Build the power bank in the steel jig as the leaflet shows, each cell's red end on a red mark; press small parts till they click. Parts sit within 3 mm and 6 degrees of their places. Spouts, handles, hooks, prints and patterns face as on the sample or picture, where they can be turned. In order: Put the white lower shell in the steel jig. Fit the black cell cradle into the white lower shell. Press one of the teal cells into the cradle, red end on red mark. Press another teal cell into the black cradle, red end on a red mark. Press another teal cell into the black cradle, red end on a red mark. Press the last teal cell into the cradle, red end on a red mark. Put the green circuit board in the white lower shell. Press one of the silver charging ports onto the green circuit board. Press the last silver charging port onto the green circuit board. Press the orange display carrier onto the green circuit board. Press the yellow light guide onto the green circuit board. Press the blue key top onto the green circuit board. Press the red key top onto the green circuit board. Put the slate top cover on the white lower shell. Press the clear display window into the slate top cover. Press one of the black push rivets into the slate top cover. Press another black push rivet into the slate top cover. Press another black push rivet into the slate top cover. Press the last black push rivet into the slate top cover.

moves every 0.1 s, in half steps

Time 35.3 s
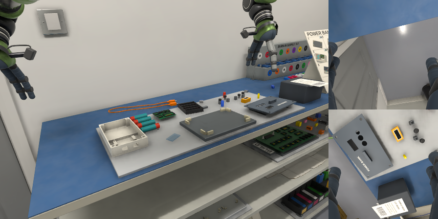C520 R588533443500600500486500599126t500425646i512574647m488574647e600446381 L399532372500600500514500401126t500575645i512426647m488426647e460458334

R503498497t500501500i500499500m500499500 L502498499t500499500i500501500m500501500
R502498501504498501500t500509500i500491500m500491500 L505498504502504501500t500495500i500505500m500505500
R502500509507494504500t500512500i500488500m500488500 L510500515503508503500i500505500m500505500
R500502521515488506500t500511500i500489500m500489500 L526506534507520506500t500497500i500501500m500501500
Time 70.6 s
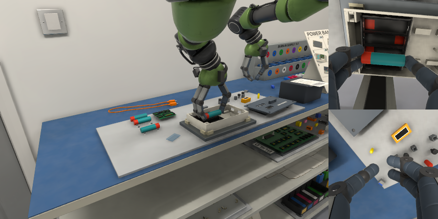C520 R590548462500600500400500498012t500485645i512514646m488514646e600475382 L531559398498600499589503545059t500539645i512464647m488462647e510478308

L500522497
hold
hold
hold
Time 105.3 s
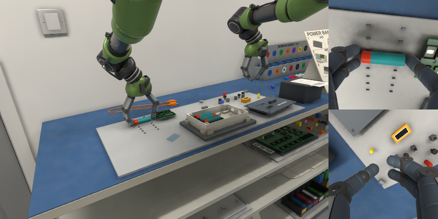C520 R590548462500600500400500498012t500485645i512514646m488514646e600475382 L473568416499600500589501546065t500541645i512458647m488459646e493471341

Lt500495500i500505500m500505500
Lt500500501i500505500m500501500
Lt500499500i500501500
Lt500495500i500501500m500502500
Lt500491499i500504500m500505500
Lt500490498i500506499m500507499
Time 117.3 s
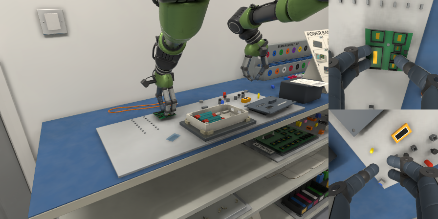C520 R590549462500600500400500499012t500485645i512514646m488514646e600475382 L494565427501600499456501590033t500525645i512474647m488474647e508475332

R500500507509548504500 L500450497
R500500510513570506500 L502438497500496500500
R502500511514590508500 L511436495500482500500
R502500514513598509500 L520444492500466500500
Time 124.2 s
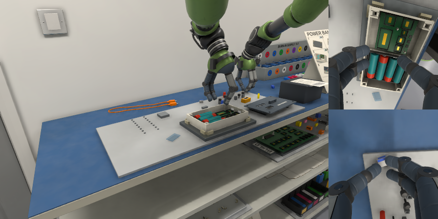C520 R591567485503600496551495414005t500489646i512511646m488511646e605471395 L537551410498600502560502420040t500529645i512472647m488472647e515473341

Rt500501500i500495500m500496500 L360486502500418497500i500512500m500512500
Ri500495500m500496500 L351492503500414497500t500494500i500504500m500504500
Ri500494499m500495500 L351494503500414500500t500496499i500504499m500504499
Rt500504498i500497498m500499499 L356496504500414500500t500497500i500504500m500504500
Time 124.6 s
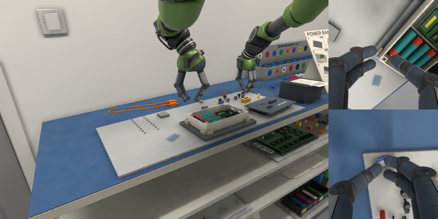C520 R591566485504600496551495414001t500490646i512509647m488506646e605471395 L514549411500600501590500456020t500519645i512482647m488482647e507475334

Rt500508497i500494497m500497498 L364496503500420500500t500498499i500503499m500503499
Rt500509497i500494497m500497498 L390498501500434500500t500495498i500505498m500505498
Rt500508497i500493497 L420496500500452500500t500499500i500501500m500501500
Rt500508497i500491497m500497499 L454498500t500497499i500503499m500503499
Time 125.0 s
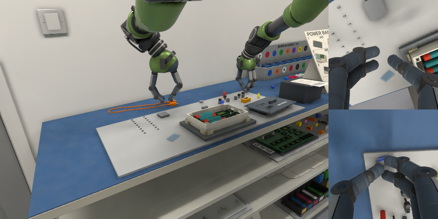C520 R591566485504600496551495414000t500493645i512510647m488504645e605471395 L496549412500600500600500492012t500515644i512486645m488486645e503475332

Rt500509496 L480498498500488500500t500494498i500505499m500505499
Ri500490496m500496499 L496498499t500500501i500499501m500499501
Lt500501501i500500501m500500501
L501498498t500505502i500497501m500497501
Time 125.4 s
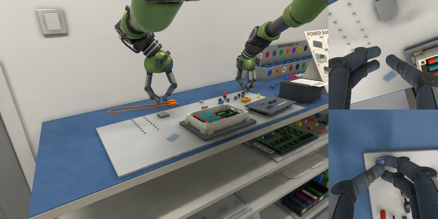C520 R591566485504600496551495414000t500493645i512510647m488503645e605471395 L492549412500600500600500501007t500513644i512488646m488488646e502475332

Lt500502502
R501494496 Lt500501501
R500480497
R500462497
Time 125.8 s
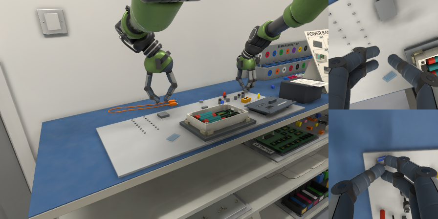C520 R591566485504600496551495414000t500493645i512510647m488502645e605471394 L492548412500600500600500500012t500515646i512486646m488486646e502475332

R500442497502498501500
R497436493502490501500
R495436487500476500500
R490450479499454502500
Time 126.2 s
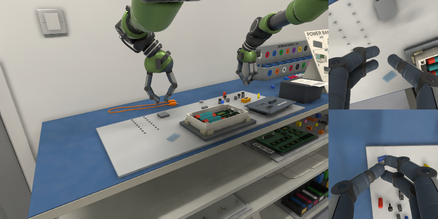C520 R590557485503600497555496416000t500493645i512510647m488502645e605473389 L492548412500600500600500500012t500515646i512486646m488486646e502475331

R486470468496430502500
R481486460495412504500
R479494456495402504500
R478496455497400505500
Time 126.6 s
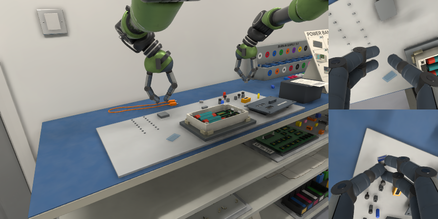C520 R588553479504600496585495448000t500493645i512510647m488502645e606474388 L492548412500600500600500500012t500515646i512486646m488486646e502475332

R477498452499398504500
R477498452501398506500
R476498451504396505500
R477498452505396503500
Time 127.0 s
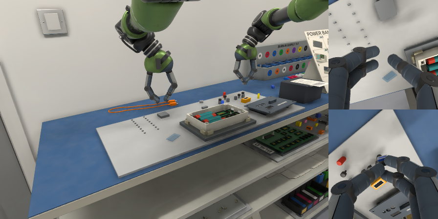C520 R584553472503600499600497503000t500493645i512510647m488502645e606473389 L492548412500600500600500500012t500515646i512486646m488486646e502475332

R478498451508396503500
R478498451510398502500
R478498451512398501500
R477498450513398499500
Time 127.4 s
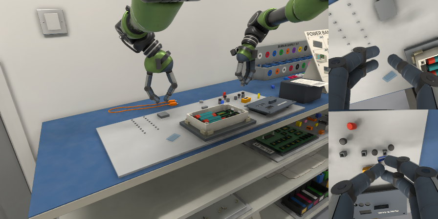C520 R581553465501600505586497552000t500493645i512510647m488502645e605474388 L492548412500600500600500500012t500515646i512486646m488486646e502475332

R478498451515398496500
R478498451516398494500
R478498451516398494500
R478498451516398491500
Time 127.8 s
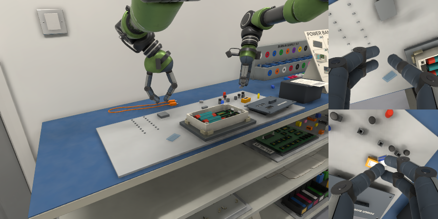C520 R577553457497599515537487592000t500493645i512510647m488502645e603475382 L492548412500600500600500500012t500515646i512486646m488486646e502475332

R478498451514398490500
R478498451514398488500
R477498452514400488500
R477498452511400484500
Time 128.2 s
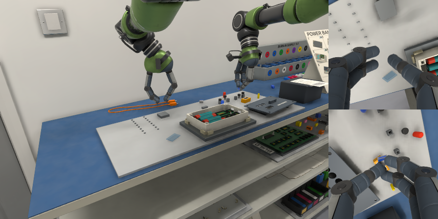C520 R574553450494598520487480597000t500493645i512510647m488502645e603477375 L492548412500600500600500500012t500515646i512486646m488486646e502475332

R477498452507400483500
R477498452502398480500
R477498452499398480500
R477498452497398481500
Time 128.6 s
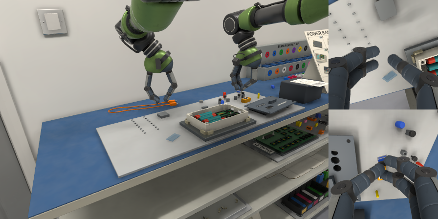C520 R569552441492598519429481568000t500493645i512510647m488502645e603477369 L492548412500600500600500500012t500515646i512486646m488486646e502475332

R478498455497400481500
R479498453495400482500
R479498453495398482500
R477498452493398485500
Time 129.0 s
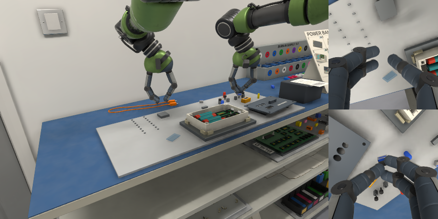C520 R566552434493599512402491518000t500493645i512510647m488502645e605478364 L492548412500600500600500500012t500515646i512486646m488486646e502475332

R477498452491398484500
R479498453490398486500
R479498453488398486500
R479500453488396489500
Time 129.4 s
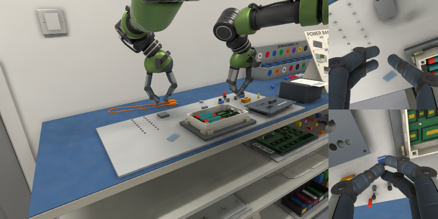C520 R562552427497600504408499462000t500493645i512510647m488502645e609478360 L492548412500600500600500500012t500515646i512486646m488486646e502475332

R478500455489396492500
R479500453492396494500
R479498453492398497500
R480498452494398498500
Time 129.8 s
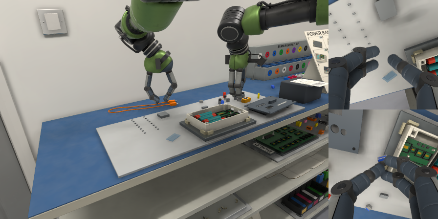C520 R559552420501600498439499421000t500493645i512510647m488502645e615478355 L492548412500600500600500500012t500515646i512486646m488486646e502475332

R479498453494398501500
R479502453495400504500
R479508456497402505500
R483516461498416506500
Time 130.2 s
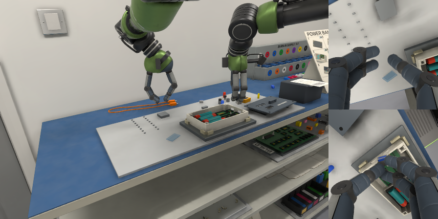C520 R555553412503600495499495400000t500493645i512510647m488502645e623476350 L492548412500600500600500500012t500515646i512486646m488486646e502475332

R489520470499436504500
R494520481500460503500
R498514489499480502500
hold
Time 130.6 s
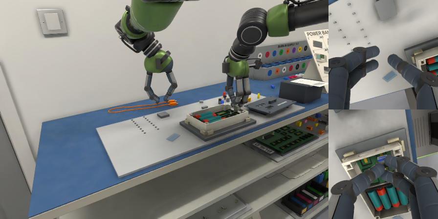C520 R553556408503600496528495404000t500493645i512510647m488502645e626475348 L492548412500600500600500500012t500515646i512486646m488486646e502475332

R500500497
hold
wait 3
R502500501
hold
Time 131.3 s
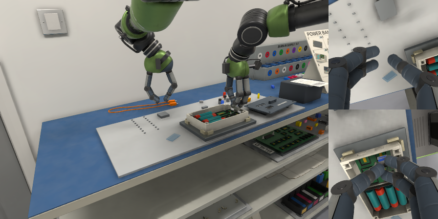C520 R553556408503600495529495404000t500493645i512510647m488502645e626475348 L492548412500600500600500500012t500515646i512486646m488486646e502475332

hold
hold
hold
R500502500500498500500
R499504502
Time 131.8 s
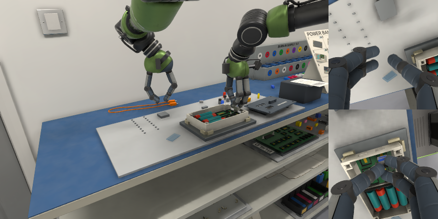C520 R553556408503600495529495404000t500493645i512510647m488502645e626475348 L492548412500600500600500500012t500515646i512486646m488486646e502475332

R499508502498498499500
R499512502
R500514500
R501514498
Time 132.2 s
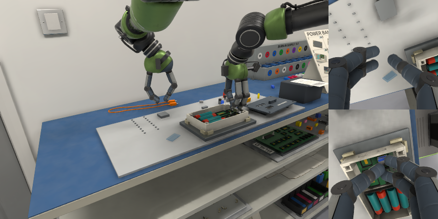C520 R553558409503600494530494405000t500493645i512510647m488502645e625476349 L492548412500600500600500500012t500515646i512486646m488486646e502475332

R501514498
R502512497
R501510498
hold
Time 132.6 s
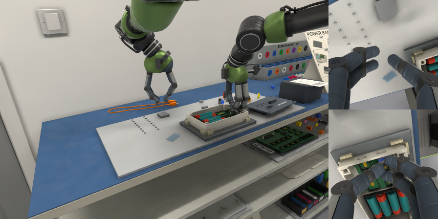C520 R553560409503600494530494405000t500493645i512510647m488502645e624476349 L492548412500600500600500500012t500515646i512486646m488486646e502475332

hold
R501502498
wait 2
R501510498
R502518497
R502526497
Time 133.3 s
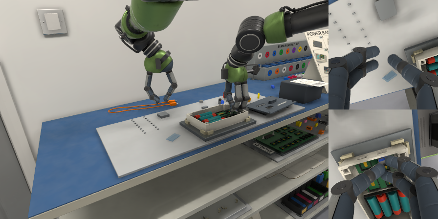C520 R553560409503600495530494405000t500494644i512511647m488502645e624476349 L492548412500600500600500500012t500515646i512486646m488486646e502475332

R503530495
R505530496
R505530496499500502500
hold
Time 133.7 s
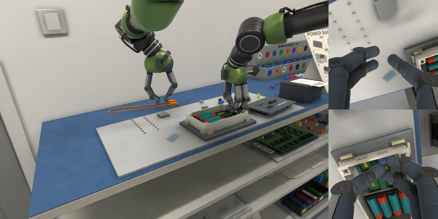C520 R553561409503600495530494405000t500495644i512512646m488502645e623476350 L492548411500600500600500500012t500515646i512486646m488486646e502475332

hold
hold
R505520496 L508494510499498502500
R503512495 L520490524
R503504495 L540490547500496503500
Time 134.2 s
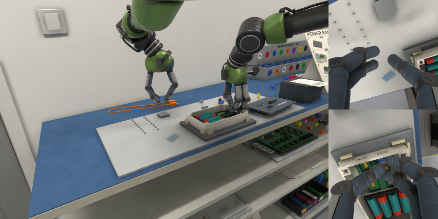C520 R553561409503600495530494405000t500495644i512512646m488502645e624476350 L493548412500600500600500501012t500515646i512486646m488486646e502475333

R502496497 L559494566500496503500
Rt500505498i500491498m500500499 L575498582500494503500
Rt500498500i500496499m500505501 L586498590500492503500
R501498498t500494501i500500499m500509501 L590498595502492501500
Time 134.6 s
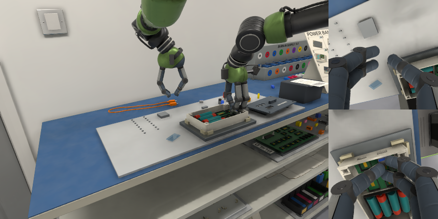C520 R553561409503600494530494405000t500494644i512511647m488504645e624476349 L503547425498600500600502504012t500515646i512486646m488486646e503472342

R501496498t500493501 L591498593502492501500
R501486498i500501500m500505501 L588498591502492501500
R504472498i500501500 L581498583503494502500
R516454501500506500500 L563498566503494502500
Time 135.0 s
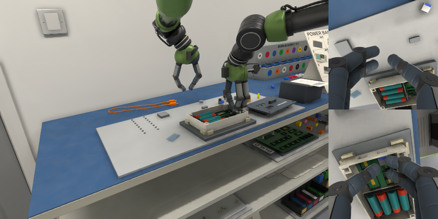C520 R553559409503600495530494405007t500487645i512511646m488511646e625476349 L518547440497600500600503508012t500515646i512486646m488486646e507465356

R535444505503512500500 L544498545
R564448513503522500500t500501500 L526498523
R592462518504530501500t500498500i500503500m500503500
R613476523506536502500 L503498500500500500500
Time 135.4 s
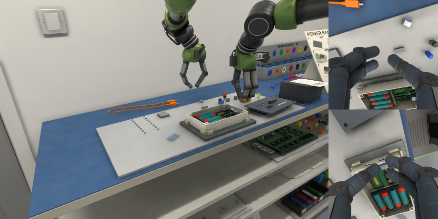C520 R561551411502600495520495402008t500487645i512512646m488512646e629474343 L524547446496600500599504510012t500515646i512486646m488486646e509461363

R624486526507540500500
R625492527507540500500
R618494524507538500500t500499500
R595496518506530499500
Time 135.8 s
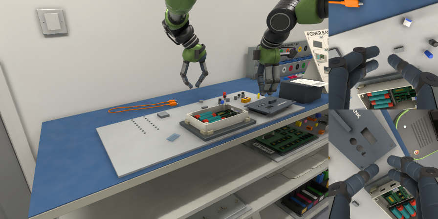C520 R582549415500600498498498400012t500485645i512515647m488514646e629471330 L524547446496600500599504510012t500515646i512486646m488486646e509461363

R567496513504522501500
R537498506503512500500
R518500503
hold
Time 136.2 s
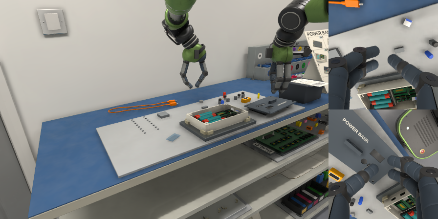C520 R590548417499600500488500401013t500484645i512515647m488514646e625470325 L524547446496600500599504510012t500515646i512486646m488486646e509461363

hold
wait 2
R498498499
Le500506500
Re500512500 Le501516496
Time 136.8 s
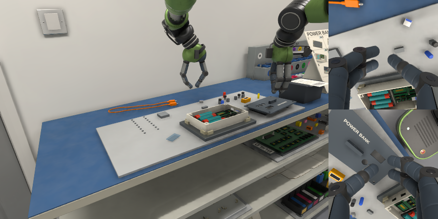C520 R590549418500600500488500401013t500484645i512515647m488514646e625470325 L524547446496600500599504510012t500515646i512486646m488486646e509461363

R500498497e502520497 L501496498e500528493
Re503526495 Le500538490
Re503534495 Le499544487
Re503540495 Le499550487
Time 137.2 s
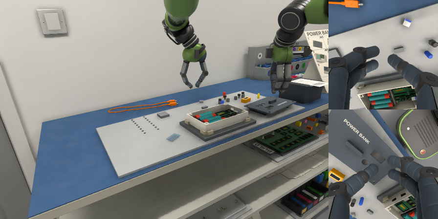C520 R590548418500600500488500401013t500484645i512515647m488514646e626473324 L524547446496600500599504510012t500515646i512486646m488486646e509467361

Re503544495 Le499556487
Re503548495 Le498560489
Re503552495 Le500560490
Re502554497 L498498499e500560493
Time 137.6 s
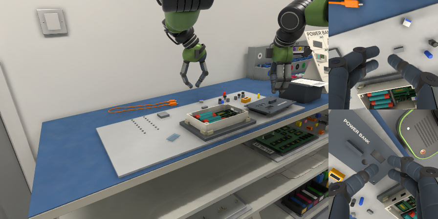C520 R590549417500600500488500401013t500484645i512515647m488514646e627481323 L524547446496600500599504510012t500515646i512486646m488486646e509476359

Re501554498 Le499560494
Re501554498 Le500558497
Re500552500 Le500554497
Re499550502 L500500497e498550499
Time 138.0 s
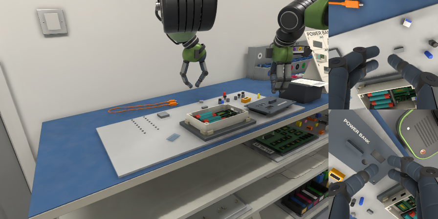C520 R590548418500600500488500401013t500484645i512515647m488514646e627490323 L524547447496600500599504510012t500515646i512486646m488486646e509486358

Re499544502 Le500544500
Re498538503 Le500536500
Re499532504 Le499530502
hold
